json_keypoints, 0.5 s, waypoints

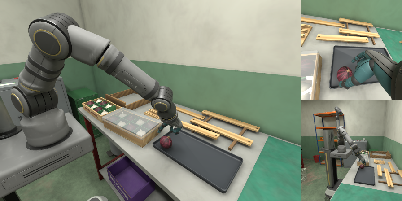R 432 -266 845, -4 49 -87, 81 -50 -31, 45, tips 12 0 105, 12 79 105, 5 37 62. Base. Camera 43 -596 1204, 62 69 -38, 73 -68 -4
{"arm": {"points": [436.2, -324.9, 949.9, 405.4, -250.3, 855.3, 458.3, -282.6, 835.1], "thumb": [12.5, -0.1, 104.7], "index": [12.2, 78.7, 105.3], "middle": [5.2, 36.7, 62.3]}, "base": [0.0, 0.0, 0.000]}

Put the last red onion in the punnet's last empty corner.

{"arm": {"points": [421.3, -302.2, 958.1, 418.7, -234.0, 854.3, 442.2, -291.6, 836.1], "thumb": [12.5, 0.4, 104.7], "index": [12.2, 79.0, 105.3], "middle": [5.2, 36.8, 61.9]}}
